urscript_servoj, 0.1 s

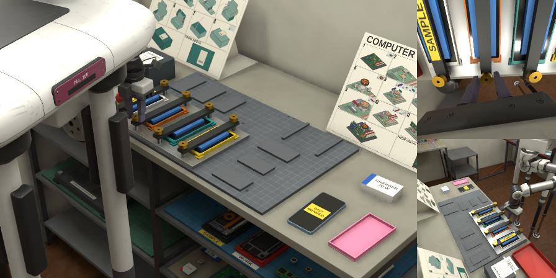R joints -84 102 98 128 85 76 -36, 594 138 919, 0 0 -100, -11 -99 0, 33. Torso joints 671. Base. Camera -774 -891 1929, 73 42 -54, 49 -87 -2
servoj([-1.4697, 1.7839, 1.7049, 2.2304, 1.4800, 1.3337, -0.6262])
rq_move(179)
set_torso([0.671])
set_base([0.000, 0.000, 0.0000])

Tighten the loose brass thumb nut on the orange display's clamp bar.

servoj([-1.4659, 1.8092, 1.7179, 2.2309, 1.4680, 1.3093, -1.1480])
